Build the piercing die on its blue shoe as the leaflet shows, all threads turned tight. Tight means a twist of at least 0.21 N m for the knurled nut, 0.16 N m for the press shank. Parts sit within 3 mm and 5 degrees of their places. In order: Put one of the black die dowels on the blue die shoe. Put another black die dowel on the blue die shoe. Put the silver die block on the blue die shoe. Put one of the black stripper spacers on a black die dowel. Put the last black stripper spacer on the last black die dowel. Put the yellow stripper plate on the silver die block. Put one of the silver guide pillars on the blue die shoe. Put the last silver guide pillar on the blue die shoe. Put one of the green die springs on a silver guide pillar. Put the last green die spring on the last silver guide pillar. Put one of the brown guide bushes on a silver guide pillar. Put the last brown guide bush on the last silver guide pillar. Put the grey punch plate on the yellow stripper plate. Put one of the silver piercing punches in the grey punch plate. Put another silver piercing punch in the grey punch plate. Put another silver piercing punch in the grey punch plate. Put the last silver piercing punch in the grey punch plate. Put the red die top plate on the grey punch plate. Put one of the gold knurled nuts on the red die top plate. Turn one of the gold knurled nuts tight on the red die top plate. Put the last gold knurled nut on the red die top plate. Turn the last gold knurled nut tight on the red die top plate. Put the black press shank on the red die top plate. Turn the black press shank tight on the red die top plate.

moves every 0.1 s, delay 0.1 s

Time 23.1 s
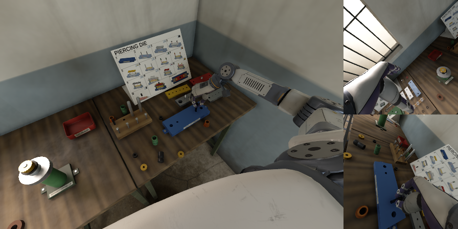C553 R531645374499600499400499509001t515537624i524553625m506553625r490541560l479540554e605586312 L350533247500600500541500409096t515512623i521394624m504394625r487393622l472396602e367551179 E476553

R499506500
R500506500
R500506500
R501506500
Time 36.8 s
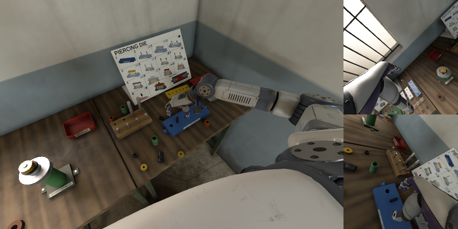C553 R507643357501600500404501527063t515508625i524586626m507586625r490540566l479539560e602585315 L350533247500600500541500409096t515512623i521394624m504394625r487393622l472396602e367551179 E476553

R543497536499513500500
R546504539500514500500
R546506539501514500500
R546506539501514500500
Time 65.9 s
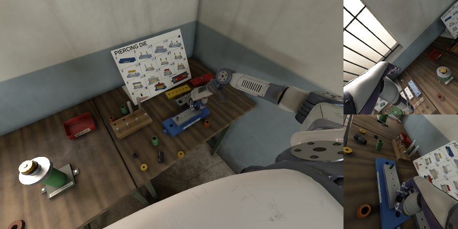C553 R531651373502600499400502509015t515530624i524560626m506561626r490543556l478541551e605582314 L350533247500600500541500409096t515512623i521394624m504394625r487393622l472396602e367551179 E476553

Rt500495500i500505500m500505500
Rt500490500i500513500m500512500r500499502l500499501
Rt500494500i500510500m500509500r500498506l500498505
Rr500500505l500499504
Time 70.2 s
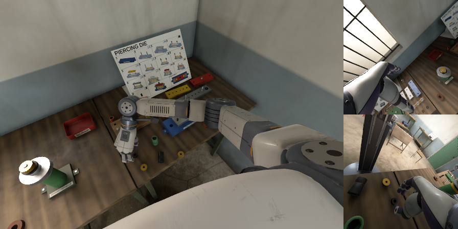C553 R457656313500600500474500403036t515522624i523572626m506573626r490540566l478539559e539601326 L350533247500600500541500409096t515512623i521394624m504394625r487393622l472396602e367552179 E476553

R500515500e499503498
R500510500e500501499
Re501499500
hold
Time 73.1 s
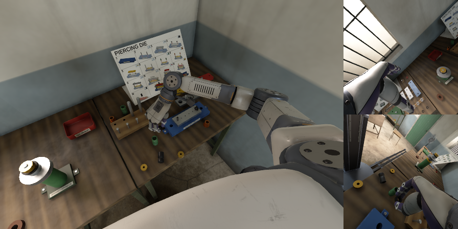C553 R488642340499600500428500430013t515531624i524559626m507560625r490541557l478541552e577592327 L350533247500600500541500409096t515512623i521394624m504394625r487393622l472396602e367552179 E476553

R540492535500521500500
R534498530500518500500i498494498r500502499
R524508520500512499500
R513513511500506499500
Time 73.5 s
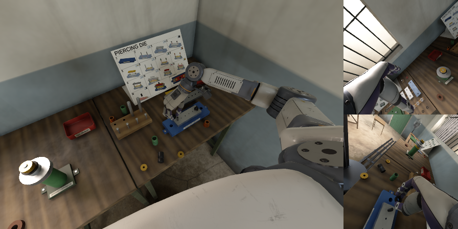C553 R503639353499600500412499453014t515531624i524559626m507560625r490542556l478542551e590587323 L350533247500600500541500409096t515512623i521394624m504394625r487393622l472396602e367552179 E476553

R505509505
hold
hold
hold
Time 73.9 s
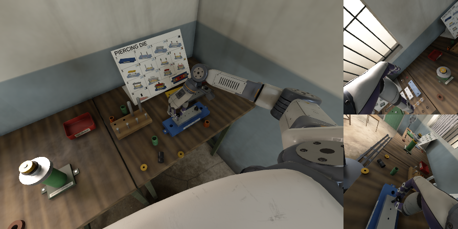C553 R506643356500600500409500457014t515531624i524559626m507560625r490543556l478542551e592587322 L350533247500600500541500409096t515512623i521394624m504394625r487393622l472396602e367552179 E476553

hold
R499501500498500500500
R498501500496500499500
R498503500
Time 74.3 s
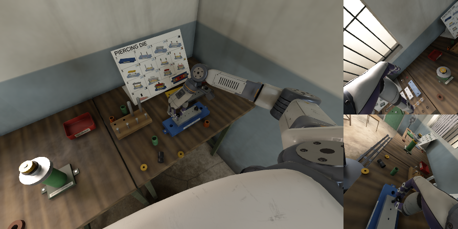C553 R506643356500600498410500457014t515531624i524559626m507560625r490543556l478542551e591587322 L350533247500600500541500409096t515512623i521394624m504394625r487393622l472396602e367552179 E476553

R499505500
R500507499
R501507499
R500507500
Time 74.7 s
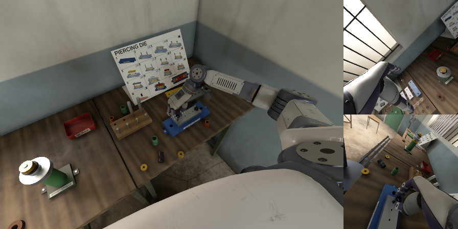C553 R506645356501600496410499457014t515531624i524559626m507560625r490543556l478542551e590588323 L350533247500600500541500409096t515512623i521394624m504394625r487393622l472396602e367552179 E476553

R500506500
R499506500
R500506500
R500506500
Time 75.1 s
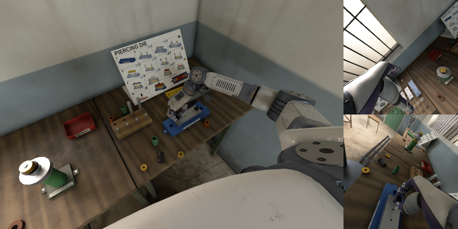C553 R506647355501600496410499457014t515531624i524559626m507560625r490543556l478542551e590589322 L350533247500600500541500409096t515512623i521394624m504394625r487393622l472396602e367552179 E476553

R500506500
R500506500
R500507500
R500507500e500499501
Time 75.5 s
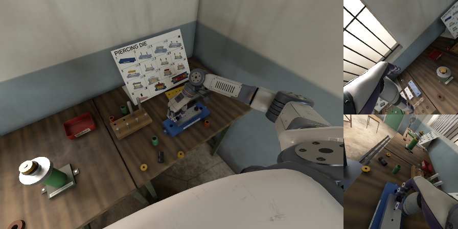C553 R506650356501600496410499457014t515531624i524559626m507560625r490543556l478542551e589590322 L350533247500600500541500409096t515512623i521394624m504394625r487393622l472396602e367552179 E476553

R500506500t500509498
hold
hold
hold
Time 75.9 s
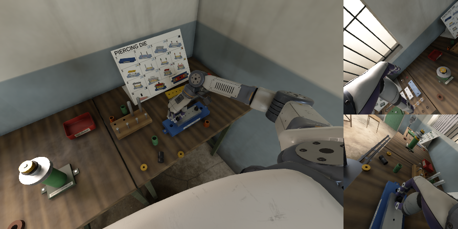C553 R506651356501600496410500457014t515531625i524559626m507560625r490543556l478542551e589590322 L350533247500600500541500409096t515512623i521394624m504394625r487393622l472396602e367551179 E476553

Rt500507499i499496499m500497499
Rt500502500i500499500m500499500
Rt500499500i500502500m500502500
Rt500497500i500504500m500504500
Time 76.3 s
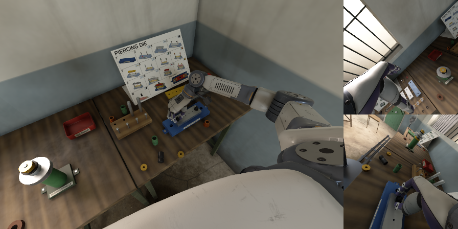C553 R506651356501600496410500457015t515530625i524560626m507561626r490543556l478542551e589590322 L350533247500600500541500409096t515512623i521394624m504394625r487393622l472396602e367552179 E476553

Rt500494499i500509499m500507499r500499501l500500501
Rt500483499i500520499m500518500r500498504l501498503
Rt501476499i500525499m500525500l501497504
Rt501482500i500519500r500499506l500499504
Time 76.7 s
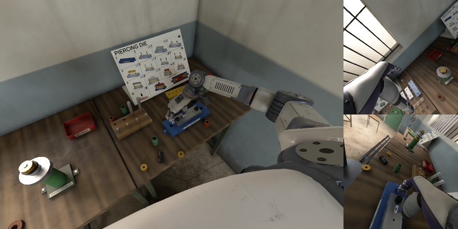C553 R506651356501600496410499457042t514518625i524575626m507575626r490541558l479541553e589590322 L350533247500600500541500409096t515512623i521394624m504394625r487393622l472396602e367552179 E476553

Rr500499505l500500503
Rr500499504l500500503
Rr500500502
Rr500500502
Rl500500501
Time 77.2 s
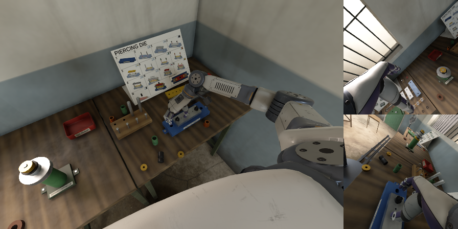C553 R506651356501600496410499457070t515504625i524589626m507589625r490540565l478540558e589590322 L350533247500600500541500409096t515512623i521394624m504394625r487393622l472396602e367552179 E476553

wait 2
R500499500
R500495500l501499501
R500482500
R500470503500502500500
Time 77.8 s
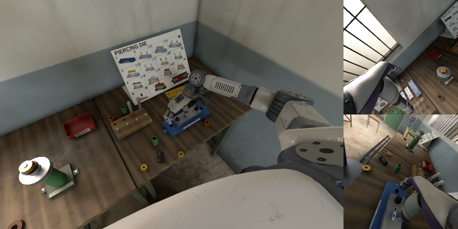C553 R506650355501600496410499457070t515504625i524589626m507589625r490540566l479539559e589590322 L350533247500600500541500409096t515512623i521394624m504394625r487393622l472396602e367552179 E476553

R501468511500508500500
R501476518500514500500
R502488525500518500500
R502498528500520500500
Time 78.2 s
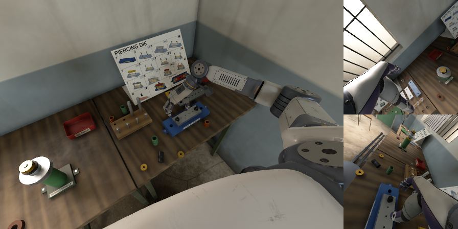C553 R506639360501600496405500468070t515504625i524589626m507589625r490540566l479539560e591586323 L350533247500600500541500409096t515512623i521394624m504394625r487393622l472396602e367552179 E476553

R502504529500521499500
R501505529501522499500
R501504529501522500500
R502504529501521500500
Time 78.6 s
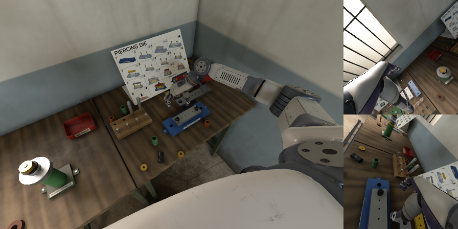C553 R506640371501600496400501496070t515504625i524589626m507589625r490540566l479539560e591586323 L350533247500600500541500409096t515512623i521394624m504394625r487393622l472396602e367552179 E476553

R502504528501520500500
R501504529501520500500
R501504529501521500500
R501504529501521500500e495498504
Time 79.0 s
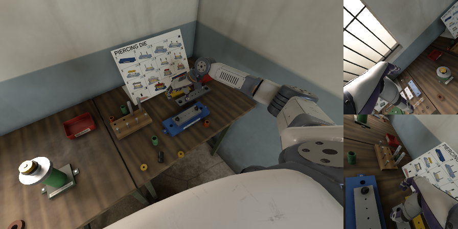C553 R507642382500600497403500523070t515504625i524589626m507589625r490540566l479539560e589586324 L350533247500600500541500409096t515512623i521394624m504394625r487393622l472396602e367552179 E476553

R502504528501521499500
R502504529501521499500
R501504528501521499500
R501504529501521500500
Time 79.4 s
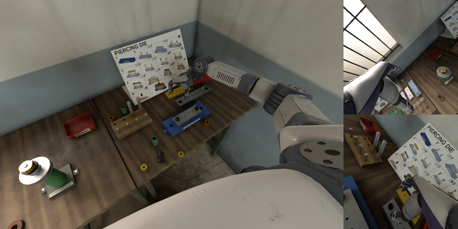C553 R508644393500600497413501550070t515504625i524589626m507589625r490540566l479539560e587586326 L350533247500600500541500409096t515512623i521394624m504394625r487393622l472396602e367551179 E476553

R501504529501521500500
R502504528501521500500
R502503528502521499500
R501505529501521499500
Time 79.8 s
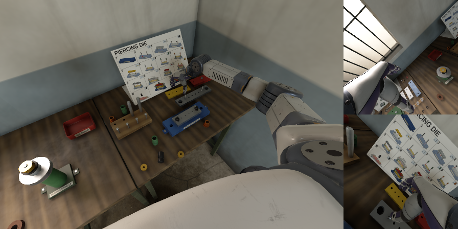C553 R508645404499600498430501572070t515504625i524589626m507589625r490540566l479539560e581587328 L350533247500600500541500409096t515512623i521394624m504394625r487393622l472396602e367551179 E476553

R501512528501520499500
R501520524501518500500
R501527515501512500500
R500527507
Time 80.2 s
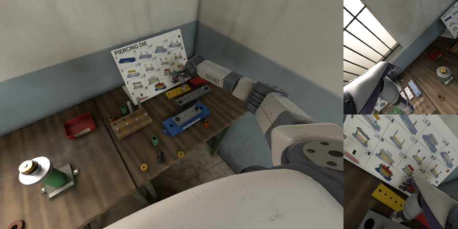C553 R509650415499600499451500587070t515504625i524589626m507589625r490540566l479539560e573589330 L350533247500600500541500409096t515512623i521394624m504394625r487393622l472396602e367551179 E476553

R500518501
hold
hold
hold
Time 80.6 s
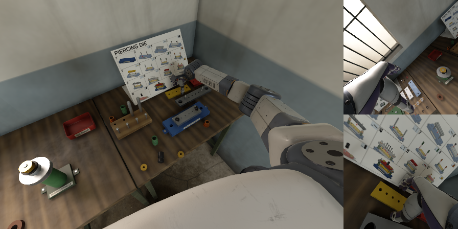C553 R508656415499600500453500588070t515504625i524589626m507589625r490540566l479539560e569591330 L350533247500600500541500409096t515512623i521394624m504394625r487393622l472396602e367551179 E476553

R500507500
R500513500501501500500
R500517500
R501515500
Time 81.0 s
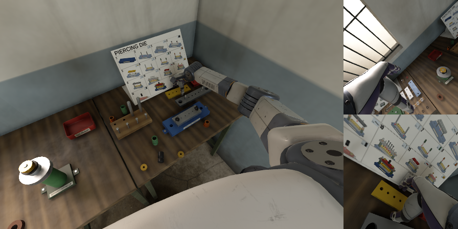C553 R508659415499600500453499588070t515504625i524589626m507589625r490540566l479539560e569592330 L350533247500600500541500409096t515512623i521394624m504394625r487393622l472396602e367551179 E476553

R501510500
hold
hold
hold
Rt500504500i500496500m500495500
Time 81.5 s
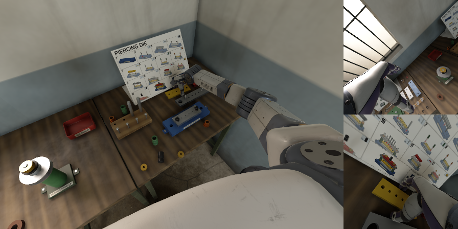C553 R509662416499600501454499589070t515504625i524589626m507590625r490540566l479539560e567594329 L350533247500600500541500409096t515512623i521394624m504394625r487393622l472396602e367551179 E476553

hold
Ri500496500m500495500
Rt500504500i500496500m500495500
Rt500504500i500495500m500495500
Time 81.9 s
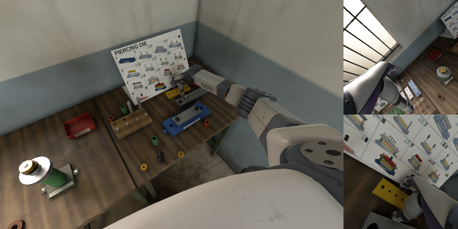C553 R509662416499600501454499589063t515506625i524584626m507584625r490540566l479539560e567594329 L350533247500600500541500409096t515512623i521394624m504394625r487393622l472396602e367552179 E476553

Rt500505500m500499500
Ri500501500m500501500
Rt500505500
Rt500505500
Rt500505500
Rt500505500
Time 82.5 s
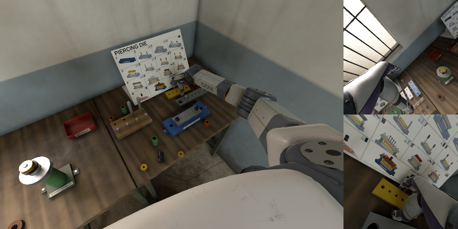C553 R509662416499600501454499589059t515510624i524584626m507584625r490540566l479539560e567594330 L350533247500600500541500409096t515512623i521394624m504394625r487393622l472396602e367552179 E476553

hold
Rt500505500
hold
hold
Rt500504500
Rt500505500
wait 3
Rt500504500
Rt500499500
Rt501515498i499493500m500492499r500500499l500500499
Rt502530493i499485499m499485497r500500497l500500497
Rt504541486i498479496m499479494l501500497
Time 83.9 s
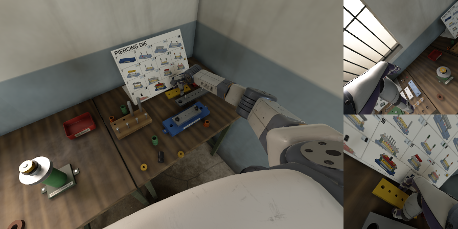C553 R509662416499600500454499589053t515515624i524583626m507583625r490540566l479539559e567594330 L350533247500600500541500409096t515512623i521394624m504394625r487393622l472396602e367551179 E476553

Rt503537487m499481495r500500497
R500501500t504539486i498477496m500478494r500500497l501501497
R500498501
R500493501r500500497l500500498
